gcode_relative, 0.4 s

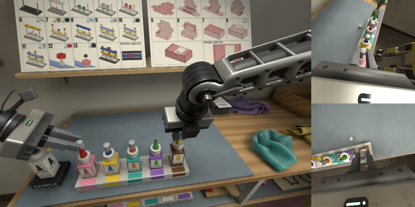R 396 -119 162, 31 0 -95, 1 -100 0, 18. L 393 174 178, 14 -75 -64, -98 -18 0, 18. Base. Camera 129 -12 451, 84 -11 -53, -13 -99 0

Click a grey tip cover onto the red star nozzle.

T1 G91 G1 X-0.1 Y0.1 Z-5.5 A0.0 B0.0 C0.0 S10.3
T2 G91 G1 X0.5 Y0.2 Z-4.9 A0.0 B0.0 C0.0 S10.3
